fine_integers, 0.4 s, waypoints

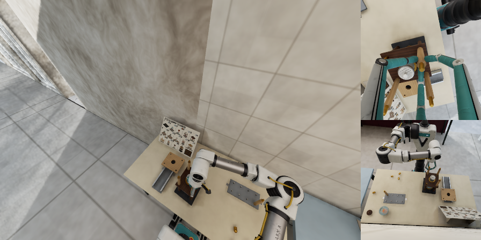R 292 80 298, -2 2 -100, -66 75 3, 17, tips 0 -14 199, 13 8 198, -13 8 199. Base. Camera 59 36 1149, 61 35 -71, 50 -87 0
29241,8007,29789,11127,-29214,-450,1696,0,-1381,19900,1308,814,19848,-1322,796,19878,0,0,0

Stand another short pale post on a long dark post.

29230,7985,29722,11133,-29214,-433,1456,0,-1475,19903,1407,808,19866,-1427,798,19880,-4,-15,1
